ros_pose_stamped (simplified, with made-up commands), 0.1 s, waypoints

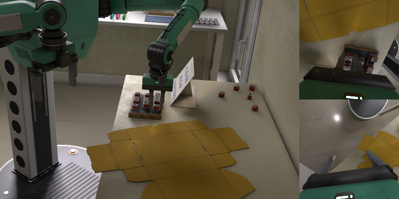R 459 -352 274, 0 0 -100, 0 100 0, 110. L 487 103 46, 1 0 -100, -85 -52 -1, 27. Base. Camera 1194 -987 754, -50 73 -47, 81 58 6
right_pose: {position: {x: 0.4593, y: -0.3516, z: 0.2745}, orientation: {x: 0.000, y: -1.000, z: -0.001, w: 0.001}}
right_gripper: {position: 0.1100}
left_pose: {position: {x: 0.4871, y: 0.1028, z: 0.0464}, orientation: {x: -0.872, y: 0.489, z: -0.007, w: 0.002}}
left_gripper: {position: 0.0271}
base: {forward: 0.0000, left: 0.0000, turn_left: 0.000}

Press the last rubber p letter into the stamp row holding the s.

right_pose: {position: {x: 0.4592, y: -0.3513, z: 0.2743}, orientation: {x: 0.000, y: -1.000, z: 0.000, w: 0.001}}
left_pose: {position: {x: 0.4876, y: 0.1031, z: 0.0469}, orientation: {x: -0.872, y: 0.490, z: -0.014, w: 0.006}}
left_gripper: {position: 0.0326}
base: {forward: -0.0005, left: 0.0003, turn_left: 0.000}
